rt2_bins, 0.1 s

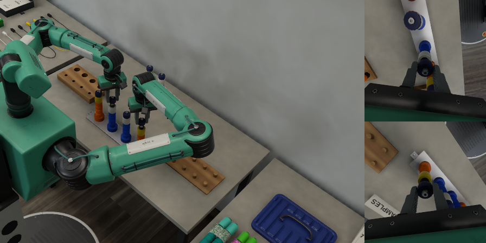R 497 -133 198, 0 0 -100, -84 54 0, 30. L 497 45 200, 0 0 -100, -91 42 0, 31. Base. Camera -439 -969 1477, 59 40 -71, 65 -75 12

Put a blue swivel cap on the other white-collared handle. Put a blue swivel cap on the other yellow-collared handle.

0 128 128 128 128 128 128 199 128 128 126 128 128 128 202 128 128 128
